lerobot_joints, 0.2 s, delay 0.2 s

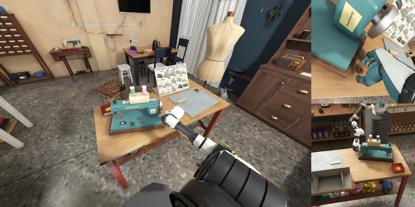R joints -3 43 99 20 -62 41, 434 -496 30, -1 0 -100, 87 -49 -1, 42, tips 15 18 124, 21 75 125, 4 75 125, -12 76 122, -28 78 109. Torso joints 351. Base. Head -39 38. Camera 74 -60 682, 58 -49 -64, -63 -77 2
{"j1.pos": -3.1, "j2.pos": 43.3, "j3.pos": 98.7, "j4.pos": 19.6, "j5.pos": -62.3, "j6.pos": 40.9, "grip.pos": 44, "thumb_x.pos": 15.2, "thumb_y.pos": 18.2, "thumb_z.pos": 124.5, "index_x.pos": 21.2, "index_y.pos": 75.4, "index_z.pos": 125.0, "middle_x.pos": 4.4, "middle_y.pos": 75.4, "middle_z.pos": 125.0, "ring_x.pos": -12.5, "ring_y.pos": 75.8, "ring_z.pos": 121.8, "little_x.pos": -27.5, "little_y.pos": 78.0, "little_z.pos": 109.1, "t1.pos": 351.2, "forward.pos": 0.0, "left.pos": 0.0, "turn_left.pos": 0.0, "pan.pos": -39.3, "tilt.pos": 38.4}

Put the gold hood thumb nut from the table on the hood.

{"j1.pos": -2.8, "j2.pos": 41.3, "j3.pos": 96.4, "j4.pos": 18.2, "j5.pos": -60.5, "j6.pos": 39.6, "grip.pos": 21, "thumb_x.pos": 15.2, "thumb_y.pos": 30.6, "thumb_z.pos": 124.5, "index_x.pos": 21.2, "index_y.pos": 63.9, "index_z.pos": 125.0, "middle_x.pos": 4.4, "middle_y.pos": 64.0, "middle_z.pos": 125.0, "ring_x.pos": -12.5, "ring_y.pos": 63.2, "ring_z.pos": 121.8, "little_x.pos": -27.5, "little_y.pos": 64.8, "little_z.pos": 109.1, "t1.pos": 351.3, "forward.pos": 0.0, "left.pos": -0.1, "turn_left.pos": 0.0, "pan.pos": -39.3, "tilt.pos": 38.4}
